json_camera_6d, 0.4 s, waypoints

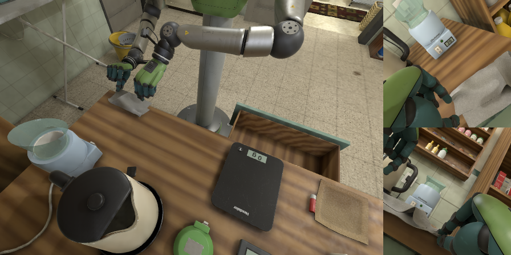R -305 -160 720, -19 98 -9, -11 -11 -99, 0, tips 15 40 125, 19 51 126, 7 45 63, -11 43 56, -22 42 51. L -166 -116 637, -16 64 75, 59 -55 59, 10, tips 15 -29 124, 16 -65 125, 7 -43 75, -10 -41 66, -22 -39 60. Camera 1388, 2 -55 -83
{"right": {"position": [-0.305, -0.160, 0.720], "rotation": [0.976, 0.176, -0.129, -0.110, -0.112, -0.988], "gripper": 0.000, "thumb": [0.015, 0.040, 0.125], "index": [0.019, 0.051, 0.126], "middle": [0.007, 0.045, 0.063], "ring": [-0.011, 0.043, 0.056], "little": [-0.022, 0.042, 0.051]}, "left": {"position": [-0.166, -0.116, 0.637], "rotation": [-0.795, -0.533, 0.289, 0.586, -0.552, 0.593], "gripper": 0.010, "thumb": [0.015, -0.029, 0.124], "index": [0.016, -0.065, 0.125], "middle": [0.007, -0.043, 0.075], "ring": [-0.010, -0.041, 0.066], "little": [-0.022, -0.039, 0.060]}}

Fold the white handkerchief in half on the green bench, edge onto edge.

{"right": {"position": [-0.305, -0.160, 0.720], "rotation": [0.976, 0.177, -0.129, -0.111, -0.111, -0.988], "gripper": 0.000, "thumb": [0.016, 0.054, 0.120], "index": [0.019, 0.039, 0.121], "middle": [0.007, 0.045, 0.063], "ring": [-0.011, 0.044, 0.055], "little": [-0.022, 0.042, 0.051]}, "left": {"position": [-0.148, -0.141, 0.683], "rotation": [-0.787, -0.540, 0.299, 0.449, -0.169, 0.877], "gripper": 0.022, "thumb": [0.015, -0.021, 0.124], "index": [0.015, -0.073, 0.125], "middle": [0.007, -0.043, 0.075], "ring": [-0.010, -0.041, 0.066], "little": [-0.022, -0.039, 0.060]}}
